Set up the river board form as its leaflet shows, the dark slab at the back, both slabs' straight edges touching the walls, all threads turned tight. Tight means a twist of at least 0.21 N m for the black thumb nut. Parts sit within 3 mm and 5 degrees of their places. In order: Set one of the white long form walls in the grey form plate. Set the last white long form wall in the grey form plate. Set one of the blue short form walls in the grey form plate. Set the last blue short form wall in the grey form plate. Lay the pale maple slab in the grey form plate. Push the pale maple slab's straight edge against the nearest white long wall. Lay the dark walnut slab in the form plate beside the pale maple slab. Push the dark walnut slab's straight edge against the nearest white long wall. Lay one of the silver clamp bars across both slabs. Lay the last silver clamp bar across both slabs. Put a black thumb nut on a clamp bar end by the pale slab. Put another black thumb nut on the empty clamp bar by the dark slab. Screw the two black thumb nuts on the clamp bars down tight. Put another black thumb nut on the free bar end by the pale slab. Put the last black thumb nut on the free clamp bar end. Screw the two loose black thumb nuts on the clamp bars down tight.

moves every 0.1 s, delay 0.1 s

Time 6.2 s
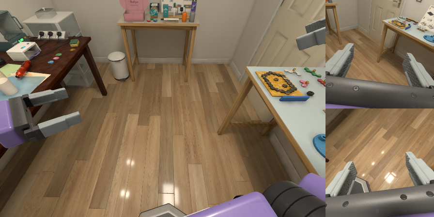C549 R582535332448570549569500572094e625571270 L441564305575520563564502423094e366577198 E484549

B446500497
B441500497
B435500497
B431501497
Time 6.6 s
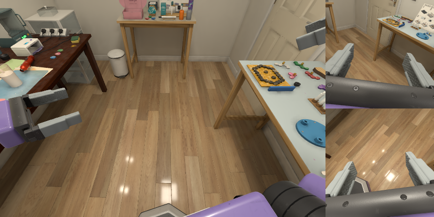C549 R582535333448570549569500572094e624571271 L441564305575520563564502423094e365577200 E484549

B427501498
B425501499
B423501501
L500500500 B422501500
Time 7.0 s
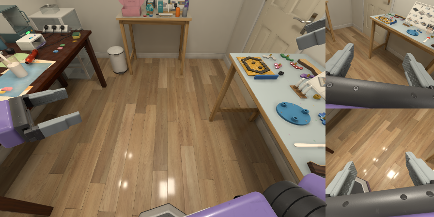C549 R582535333448569550569500572094e624571272 L441564305575520563564502424094e365577201 E484549

B423501501
B425500502
B427500503
B431500502
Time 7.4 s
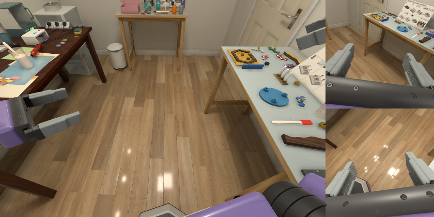C549 R582535333448569550569500572094e624571272 L441564305575520563564502424094e365577202 E484549

B435500501
B441500501
B446500502
B453500501
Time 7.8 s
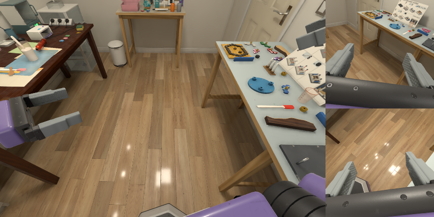C549 R582535333448569550569500572094e624571271 L441564305575520563564502424094e365577200 E484549

B461500501
B469500500
B477500500
B486500500
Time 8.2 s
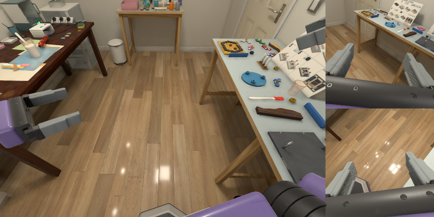C549 R582535333448569550569500572094e624571270 L441564305575520563564502424094e366577199 E484549

B494500500
B497500494
B494500484
B490501470
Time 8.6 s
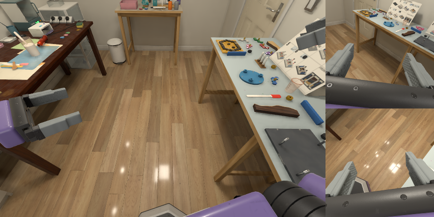C549 R582535333448570549569500572094e625571269 L441564305575520563564502424094e366576196 E484549

R503499496 B485501457
B481501446
L502499500 B478502437
R501499499500501500500 L501500500 B476502429
